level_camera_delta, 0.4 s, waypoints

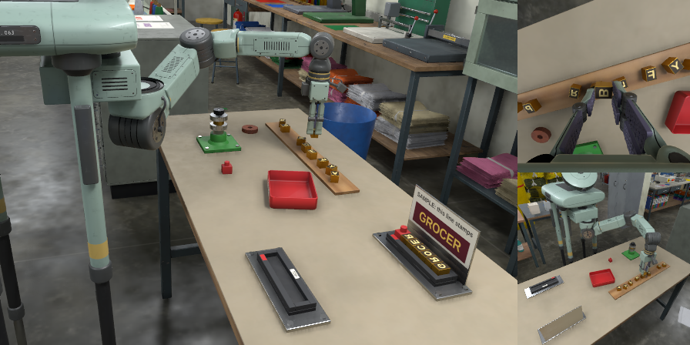R 196 513 1444, 0 100 0, 4 0 -100, 28. Base. Camera 612, 2 42 90, 100 -5 0

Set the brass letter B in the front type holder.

R482501391500573500491 B500500500
